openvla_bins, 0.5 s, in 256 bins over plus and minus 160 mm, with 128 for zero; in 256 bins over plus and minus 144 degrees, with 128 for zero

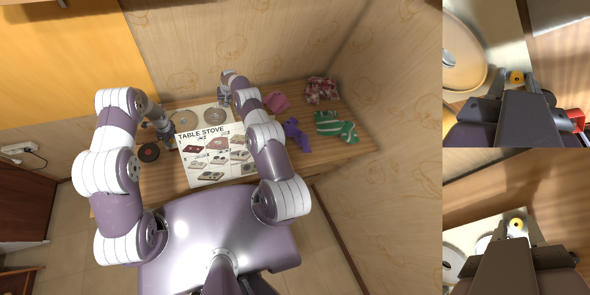R 20 -267 997, -7 24 97, 99 -8 9, 44. L -259 -34 878, 1 47 88, -27 85 -45, 44. Base. Camera 827, 0 -47 -88

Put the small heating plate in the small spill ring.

118 130 110 128 127 125 119 120 121 109 129 127 127 118 128 128 128
